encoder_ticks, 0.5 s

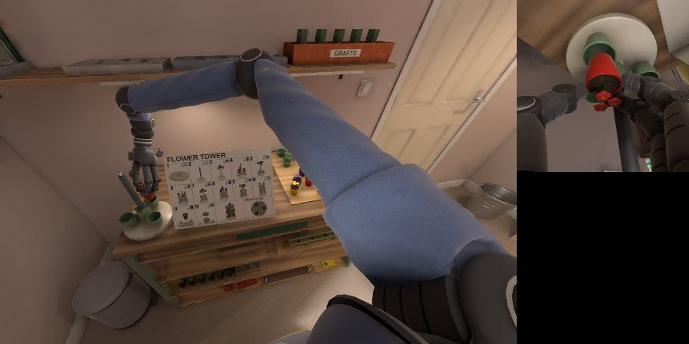R joints 104 6 -111 72 -65 45 -55, 801 167 134, -35 30 -89, -79 -61 10, 36, tips 0 -31 177, 15 31 178, -15 26 177. Torso joints 601. Base. Head -25 39. Camera 135 -38 647, 70 -33 -63, -42 -91 0
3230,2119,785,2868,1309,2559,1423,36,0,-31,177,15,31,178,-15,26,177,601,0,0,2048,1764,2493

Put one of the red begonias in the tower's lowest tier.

3202,2116,776,2862,1326,2533,1420,21,0,-27,176,15,25,177,-15,25,177,601,0,0,2048,1765,2493
